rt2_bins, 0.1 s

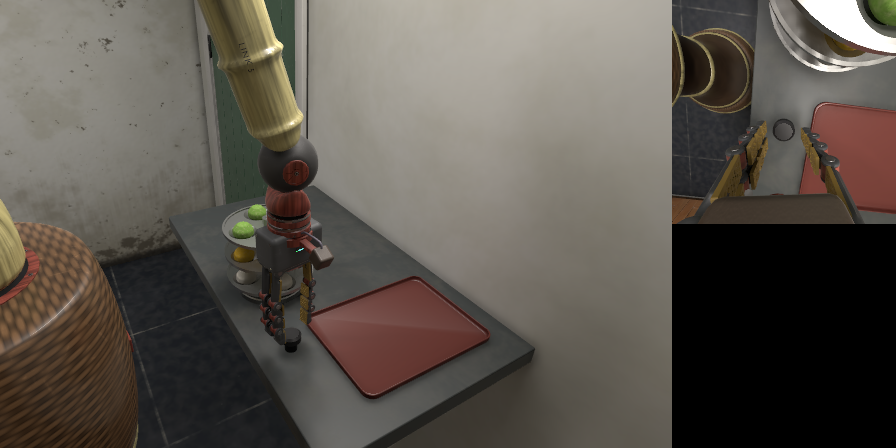R 419 -157 824, -1 -1 -100, 100 0 -1, 50. Base. Camera 87 -620 1323, 59 64 -49, 75 -66 4

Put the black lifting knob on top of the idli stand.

0 128 128 122 128 128 128 159 128 128 128
